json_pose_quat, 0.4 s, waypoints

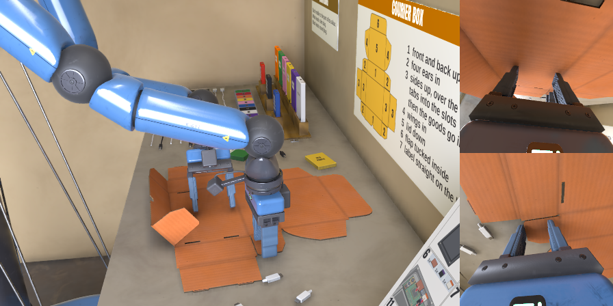R 616 -169 14, -2 6 -100, -33 94 6, 46. L 496 -36 20, 14 -53 -84, 97 25 0, 70. Base. Camera 683 -982 557, -14 91 -40, 99 12 -6
{"right": {"position": [0.616, -0.169, 0.014], "rotation": [0.002, 0.170, -0.985, -0.031], "gripper": 0.046}, "left": {"position": [0.496, -0.036, 0.020], "rotation": [0.226, 0.588, 0.757, -0.174], "gripper": 0.070}, "base": [0.000, 0.000, 0.000]}

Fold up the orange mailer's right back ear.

{"right": {"position": [0.614, -0.162, 0.016], "rotation": [-0.030, 0.168, -0.984, -0.045], "gripper": 0.044}, "left": {"position": [0.497, -0.039, 0.001], "rotation": [0.223, 0.589, 0.758, -0.171]}, "base": [0.000, 0.000, -0.001]}
